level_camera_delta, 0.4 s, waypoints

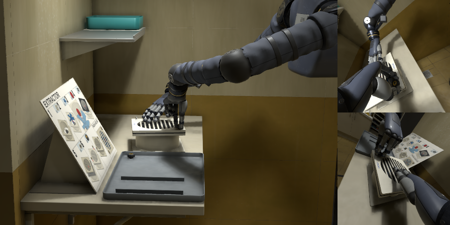R -5 512 2090, -3 98 -21, -54 -19 -82, 30, tips 56 104 74, 27 143 97, 4 154 102, -18 145 96, -40 123 85. L 42 464 1929, 0 100 1, 11 1 -99, 14, tips 19 -31 124, 25 -61 126, 5 -60 124, -10 -42 56, -22 -42 51. Camera 563, 0 21 98, 100 -1 0

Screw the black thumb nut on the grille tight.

R503509502504501496485t500501499i500500500m497484515r500499502l500500501 L499500501499525500486t493474489i496517494m501509495r500499500l501501500
